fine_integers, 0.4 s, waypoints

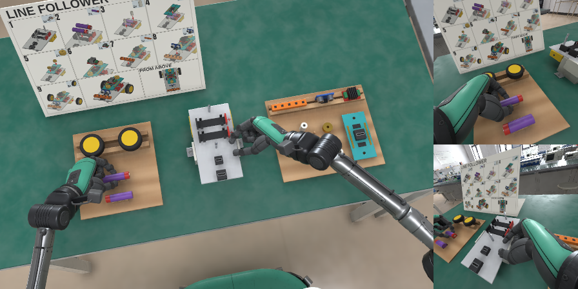R 493 -46 77, -10 74 -67, 99 13 -1, 5, tips 15 33 125, 15 63 126, 6 44 75, -10 41 66, -21 39 60. L 485 259 29, 1 -47 -88, -100 0 0, 5, tips 15 -32 124, 16 -60 125, 6 -44 72, -10 -40 64, -21 -40 58. Base. Camera 171 58 1136, 30 -5 -95, -18 -98 0
49264,-4553,7727,-15930,-18137,-7058,483,1549,3332,12487,1517,6266,12565,643,4364,7464,-976,4051,6637,-2118,3935,5986,48512,25908,2875,19523,-19464,4931,496,1521,-3167,12424,1570,-5962,12502,624,-4365,7212,-991,-4024,6381,-2109,-3954,5751,0,0,0

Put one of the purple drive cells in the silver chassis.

49149,-4534,7003,-15966,-18172,-6955,871,650,2925,12389,1417,6215,12566,593,4327,7416,-986,4023,6566,-2060,3936,5949,49984,21724,8029,19521,-19463,4928,0,1640,-4258,12101,1725,-4954,12198,627,-4375,6768,-985,-4017,5941,-2050,-3957,5465,-3,22,5
